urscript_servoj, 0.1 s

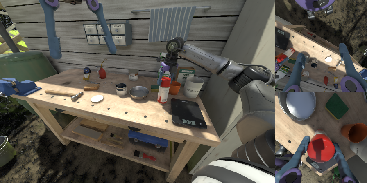R joints 95 70 -76 97 -91 102 -145, 486 -445 154, 13 -2 -99, -16 -99 0, 65. L joints 143 -2 -99 65 143 -103 69, 374 -55 381, 0 0 -100, 0 100 0, 100. Torso joints 186. Camera 119 -44 416, 73 -41 -54, -49 -87 0
servoj([1.6608, 1.2223, -1.3267, 1.6917, -1.5827, 1.7825, -2.5227]) # right
rq_move(88) # right
servoj([2.4959, -0.0336, -1.7322, 1.1378, 2.4925, -1.7957, 1.2040]) # left
rq_move(0) # left
set_torso([0.186])

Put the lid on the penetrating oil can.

servoj([1.6667, 1.2174, -1.3231, 1.6853, -1.5813, 1.7913, -2.5245]) # right
rq_move(119) # right
servoj([2.4957, -0.0336, -1.7324, 1.1393, 2.4923, -1.7944, 1.2044]) # left
